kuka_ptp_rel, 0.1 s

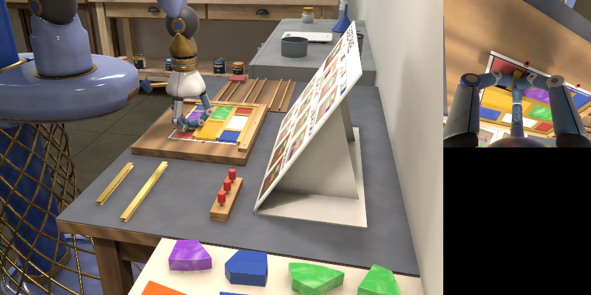R joints 16 33 10 128 -16 20 -78, 408 -46 21, -1 0 -100, 9 100 0, 6, tips 0 -16 132, 5 4 131, -10 6 131. Torso joints 586. Base. Camera 739 -929 435, -24 86 -45, 97 26 -2

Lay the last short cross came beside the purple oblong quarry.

GRIP(5.5)
SET_index({index_x 1.3, index_y 0.6, index_z 0.3})
SET_middle({middle_x -0.9, middle_y 0.8, middle_z 0.3})
